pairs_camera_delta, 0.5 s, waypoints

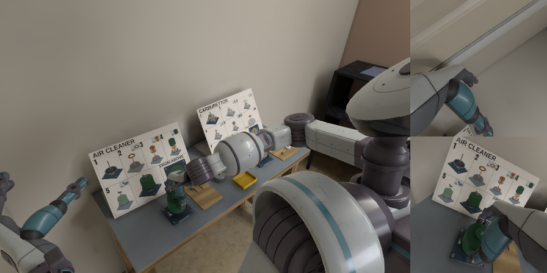R -122 258 1061, -11 85 51, -52 -49 70, 83, tips 22 5 153, 34 109 155, 10 109 154. L -312 91 485, -6 -62 78, 99 4 10, 119, tips 21 13 152, 30 -130 154, 6 -130 154. Base. Camera 914, -1 -82 -58

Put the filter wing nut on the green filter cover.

R: position x=+5 y=-16 z=-8 rotation rx=-1.3 ry=+0.0 rz=+2.6 grip=+20 thumb thumb_x=-1 thumb_y=-11 thumb_z=+0 index index_x=+0 index_y=+12 index_z=+0 middle middle_x=-1 middle_y=+12 middle_z=+0 | L: position x=+0 y=+0 z=-1 rotation rx=+0.0 ry=-0.1 rz=-0.2 | base forward=+0 left=+0 turn_left=+0.0
